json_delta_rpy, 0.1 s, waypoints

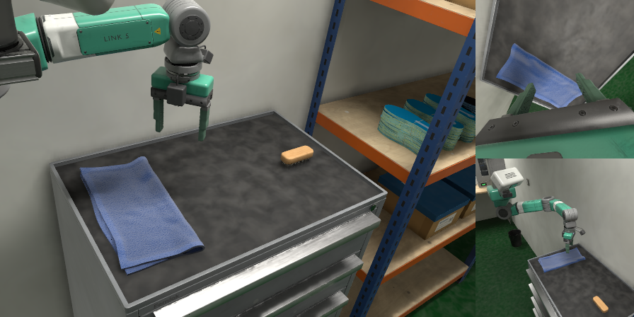R 536 269 175, 0 0 -100, 69 -73 0, 80. Base. Camera 161 -399 640, 52 65 -56, 82 -56 11

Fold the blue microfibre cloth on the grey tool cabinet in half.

{"done": true}
